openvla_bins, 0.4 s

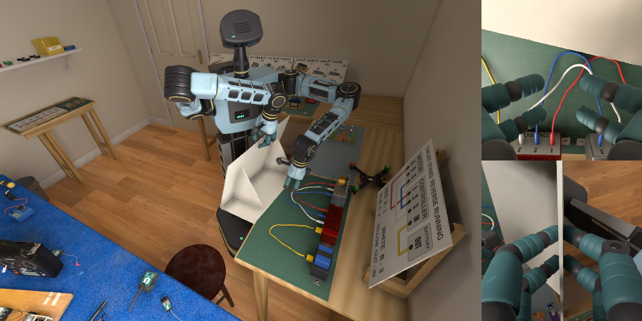R 83 -73 911, -15 64 75, -76 -56 33, 0, tips 19 -6 130, 19 6 130, -19 6 130, -19 -6 130. L 221 111 963, -5 74 67, 45 -58 68, 29, tips 19 23 109, 19 -23 109, -19 -23 109, -19 23 109. Base. Camera 800, -8 -78 -62

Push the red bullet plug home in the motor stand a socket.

128 128 128 128 128 128 0 128 128 128 128 128 128 128 128 128 128 128 128 128 128 128 128 128 128 68 128 128 128 128 128 128 128 128 128 128 128 128 108 149 165
